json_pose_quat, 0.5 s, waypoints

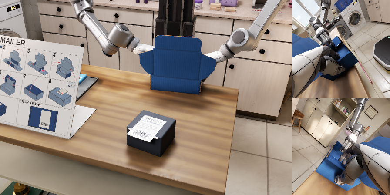R 526 63 853, 2 34 -94, -10 94 34, 49, tips 13 14 134, 25 80 135, 7 80 135, -11 44 71. L 510 255 836, 5 -9 -99, -5 99 -9, 3, tips 19 -53 133, 25 -73 135, 7 -72 134, -11 -46 60. Base. Camera 1655 340 1410, -82 -24 -51, -29 96 1
{"right": {"position": [0.526, 0.063, 0.853], "rotation": [0.020, -0.045, 0.983, 0.174], "gripper": 0.049, "thumb": [0.013, 0.014, 0.134], "index": [0.025, 0.080, 0.135], "middle": [0.007, 0.080, 0.135], "ring": [-0.011, 0.044, 0.071]}, "left": {"position": [0.510, 0.255, 0.836], "rotation": [0.023, -0.024, 0.998, -0.046], "gripper": 0.003, "thumb": [0.019, -0.053, 0.133], "index": [0.025, -0.073, 0.135], "middle": [0.007, -0.072, 0.134], "ring": [-0.011, -0.046, 0.060]}, "base": [0.000, 0.000, 0.000]}

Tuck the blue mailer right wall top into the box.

{"right": {"position": [0.527, 0.061, 0.842], "rotation": [0.062, -0.044, 0.993, 0.095], "gripper": 0.008, "thumb": [0.016, 0.047, 0.127], "index": [0.024, 0.065, 0.132], "middle": [0.007, 0.065, 0.131], "ring": [-0.011, 0.044, 0.068]}, "left": {"position": [0.508, 0.256, 0.822], "rotation": [0.012, -0.027, 0.999, -0.039], "gripper": 0.001, "thumb": [0.023, -0.083, 0.116], "index": [0.023, -0.058, 0.130], "middle": [0.006, -0.058, 0.129], "ring": [-0.011, -0.047, 0.060]}}
